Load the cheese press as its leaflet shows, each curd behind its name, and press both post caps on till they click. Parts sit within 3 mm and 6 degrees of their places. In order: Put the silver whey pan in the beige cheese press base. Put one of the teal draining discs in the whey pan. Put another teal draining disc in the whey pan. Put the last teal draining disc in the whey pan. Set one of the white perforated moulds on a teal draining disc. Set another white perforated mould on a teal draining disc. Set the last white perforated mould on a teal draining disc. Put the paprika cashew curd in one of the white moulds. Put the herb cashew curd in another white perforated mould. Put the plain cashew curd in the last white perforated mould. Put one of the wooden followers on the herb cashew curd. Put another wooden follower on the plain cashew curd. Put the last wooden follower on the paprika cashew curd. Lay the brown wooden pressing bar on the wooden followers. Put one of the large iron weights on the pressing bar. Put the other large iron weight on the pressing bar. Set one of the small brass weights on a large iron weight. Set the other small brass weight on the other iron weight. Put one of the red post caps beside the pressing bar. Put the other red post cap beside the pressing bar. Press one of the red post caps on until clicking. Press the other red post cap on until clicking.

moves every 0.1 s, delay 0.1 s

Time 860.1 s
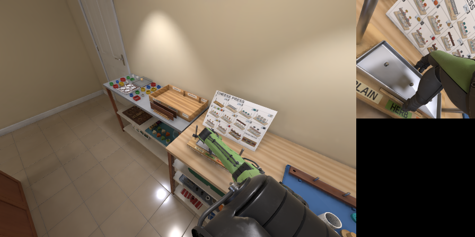C542 R559681384518597485563500578088t515495624i524598625m506598626r490542556e562618303 E462541

R500500499t500499500r500498508
R500499499500501500500i500501500
R500494500500505500500r500500504
R500487501500507500500
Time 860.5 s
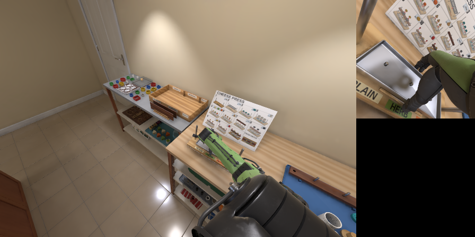C542 R559681383518597485565500576090t515494624i524599625m506600626r490540564e562618304 E462541

R496479499499503498500
R492472497498496496500r500500501
R486466493496486494500
R480464490495478493500
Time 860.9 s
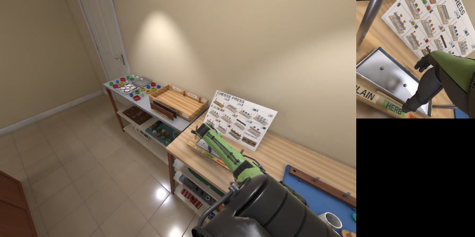C542 R556670382524596483561499580090t515494624i524600625m506600626r490540566e565616304 E462541

R477466488495475492500
R478470488496476493500
R483477491497482495500
R488485494498488496500
